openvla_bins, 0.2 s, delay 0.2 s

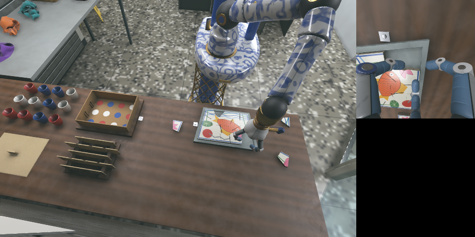R 307 99 771, -1 53 85, -59 68 -43, 48, tips 0 -32 136, 28 16 135, -27 16 135. Base. Camera 753, 0 -53 -85

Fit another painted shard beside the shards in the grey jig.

165 141 121 128 105 92 88 128 128 127 129 128 128 127 128 128 128 128 128
